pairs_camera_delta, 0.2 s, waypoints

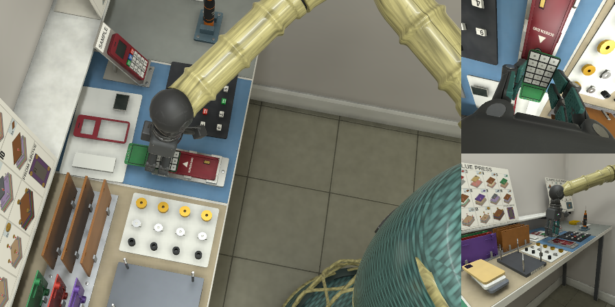R -159 4 1508, -20 38 90, -17 90 -41, 52. Base. Camera 2245, 5 -41 -91

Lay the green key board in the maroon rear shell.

position x=+56 y=+4 z=+8 rotation rx=-0.4 ry=+1.5 rz=-0.2 grip=-11 | base forward=+0 left=+0 turn_left=+0.0
